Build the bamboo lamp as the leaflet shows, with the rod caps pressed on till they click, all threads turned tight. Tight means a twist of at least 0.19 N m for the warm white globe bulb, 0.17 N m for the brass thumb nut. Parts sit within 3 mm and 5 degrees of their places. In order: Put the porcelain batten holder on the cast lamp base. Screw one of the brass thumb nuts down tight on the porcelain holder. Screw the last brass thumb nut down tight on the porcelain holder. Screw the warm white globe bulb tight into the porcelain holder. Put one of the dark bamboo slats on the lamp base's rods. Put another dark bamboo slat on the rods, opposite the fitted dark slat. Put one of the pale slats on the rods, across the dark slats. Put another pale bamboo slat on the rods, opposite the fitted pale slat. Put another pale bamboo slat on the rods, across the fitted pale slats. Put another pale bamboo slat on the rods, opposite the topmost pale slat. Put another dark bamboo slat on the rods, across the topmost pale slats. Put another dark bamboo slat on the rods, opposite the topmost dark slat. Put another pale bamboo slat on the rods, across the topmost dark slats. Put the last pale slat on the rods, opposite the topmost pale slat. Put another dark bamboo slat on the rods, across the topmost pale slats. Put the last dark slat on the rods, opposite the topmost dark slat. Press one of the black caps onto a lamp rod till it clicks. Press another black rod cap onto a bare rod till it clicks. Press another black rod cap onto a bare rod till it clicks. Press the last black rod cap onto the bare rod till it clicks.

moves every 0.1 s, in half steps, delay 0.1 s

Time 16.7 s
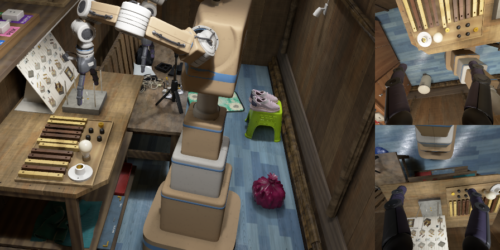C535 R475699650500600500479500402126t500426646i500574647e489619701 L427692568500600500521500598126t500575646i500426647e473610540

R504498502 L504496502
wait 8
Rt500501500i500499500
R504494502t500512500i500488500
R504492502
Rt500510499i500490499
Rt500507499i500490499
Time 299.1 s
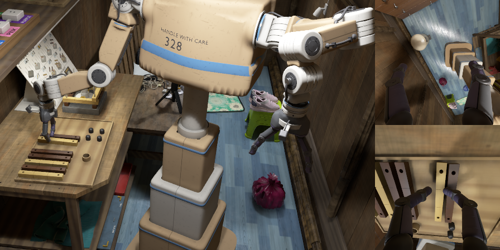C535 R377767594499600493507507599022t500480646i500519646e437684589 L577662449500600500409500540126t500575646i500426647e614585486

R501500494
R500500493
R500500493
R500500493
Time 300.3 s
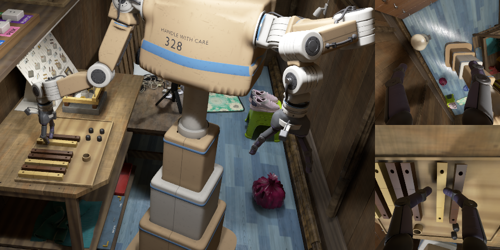C535 R376767590499600493507507599022t500480646i500519647e436683587 L577662449500600500409500541126t500575646i500426647e614585486

hold
R501496502500500500500
R501484502502500499500
R500472503504500499500i500501500
R501472504506500498500
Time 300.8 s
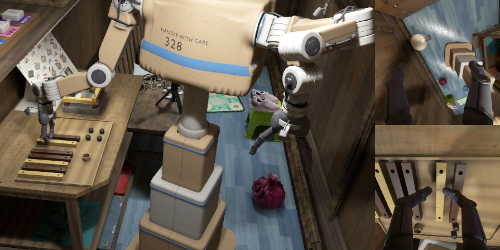C535 R376766590499600494507506600021t500480646i500518647e437683588 L577662449500600500409500541126t500575646i500426647e614585486

R500476507506500498500
R500482507506500498500
R502488506504500499500
hold
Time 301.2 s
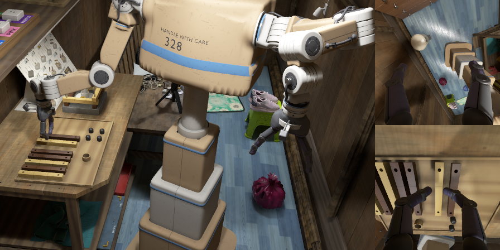C535 R376762591500600498507502600023t500480646i500519647e437684590 L577662449500600500409500540126t500575646i500426647e614585486

hold
hold
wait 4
R500512503500498500500
R500528503502496499500
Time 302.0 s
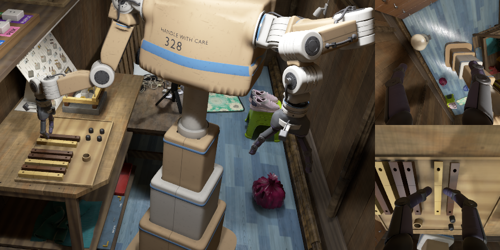C535 R376761592500600499507501600023t500480646i500519647e437684590 L577662449500600500409500541126t500575646i500426647e614585486

R501534502500496500500
R503530500
R503526498500498500500
R500518497t500505500i500495500
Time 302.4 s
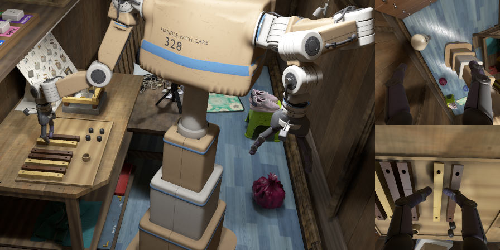C535 R376769591501600500505500600023t500480646i500519647e435683588 L577662449500600500409500541126t500575646i500426647e614585486

R500510497
Rt500505500i500495500
R501500502t500504498i500493497
Rt500513494i500478490
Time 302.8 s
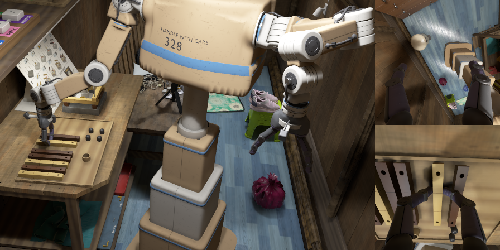C535 R376771591501600500504500600017t500484646i500517647e434682588 L577662449500600500409500541126t500575646i500426647e614585486

Rt500522489i500467481
Rt500524487i500465479
R501490502t500524488i500465480
R501480502
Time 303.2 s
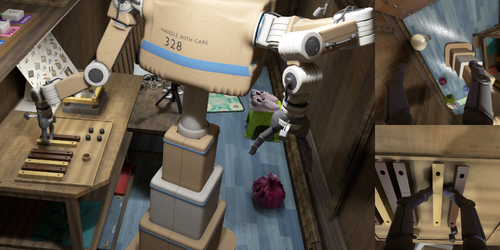C535 R376771591501600500504500600013t500485645i500515646e434682588 L577662449500600500409500541126t500575646i500426647e614585486

R500466503
R501456502
R503456500500500500500
R503464500
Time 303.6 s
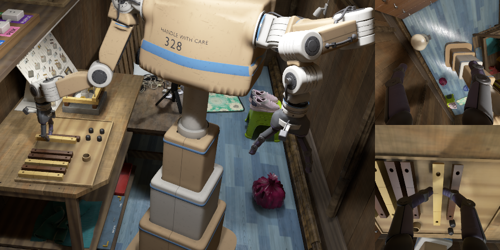C535 R376764591500600500504500600013t500485645i500515646e436683589 L577662449500600500409500541126t500575646i500426647e614585486

R501480502
hold
hold
hold
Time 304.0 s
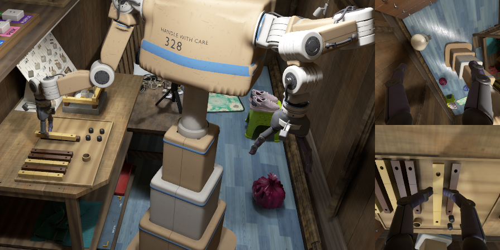C535 R376760591500600500504500600013t500485645i500515646e437684590 L577662449500600500409500541126t500575646i500426647e614585486

hold
R504488519500490500500
R507480541500478500500
R510470569500464500500
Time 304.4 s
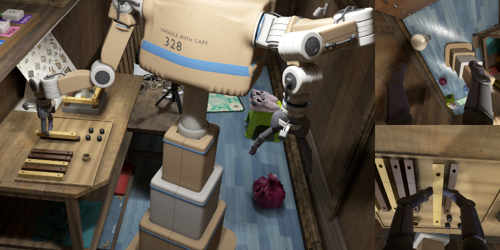C535 R376759593500600500500500600013t500485645i500515646e438684591 L577662449500600500409500541126t500575646i500426647e614585486

R512460587499452498500
R515454600499444498500
R516452606499442498500
R516452606502442499500
